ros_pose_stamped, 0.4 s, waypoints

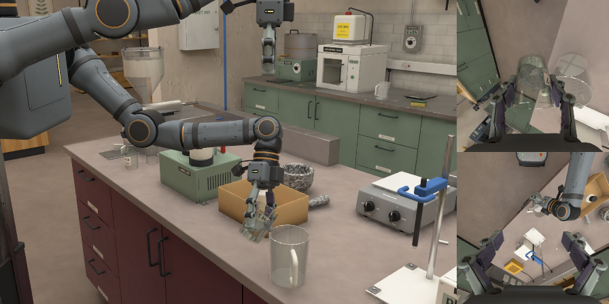R 616 26 1427, 0 0 -100, 0 100 0, 106. L 600 48 1064, -6 -48 -88, 53 73 -43, 60. Camera 652 -888 1550, -13 94 -31, 99 13 -1
right_pose: {position: {x: 0.6163, y: 0.0258, z: 1.4268}, orientation: {x: 0.000, y: -1.000, z: 0.001, w: 0.001}}
right_gripper: {position: 0.1060}
left_pose: {position: {x: 0.5999, y: 0.0477, z: 1.0640}, orientation: {x: 0.277, y: 0.928, z: -0.244, w: 0.041}}
left_gripper: {position: 0.0601}

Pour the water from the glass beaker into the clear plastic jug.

right_pose: {position: {x: 0.6155, y: 0.0260, z: 1.4270}, orientation: {x: 0.000, y: -1.000, z: 0.001, w: 0.002}}
left_pose: {position: {x: 0.6226, y: 0.0220, z: 1.0672}, orientation: {x: 0.027, y: 0.944, z: -0.329, w: -0.013}}
left_gripper: {position: 0.0520}
